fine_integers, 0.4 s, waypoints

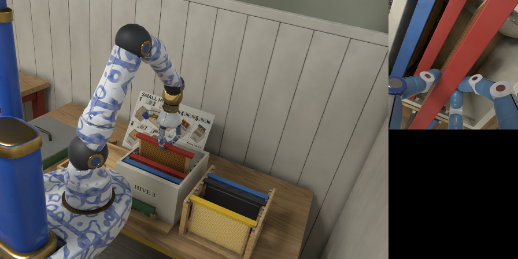R 443 -10 992, -2 2 -100, 99 13 -2, 17, tips 0 -25 146, 8 9 143, -8 9 143. Base. Camera -512 -637 1714, 77 41 -49, 53 -83 14
44262,-1009,99245,-20520,-23458,14,1721,0,-2515,14647,807,948,14292,-780,940,14284,0,0,0

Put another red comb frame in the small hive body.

44153,-1034,94302,-20542,-23482,-32,252,0,-1113,14054,413,250,13884,-280,145,13877,-12,-45,-1
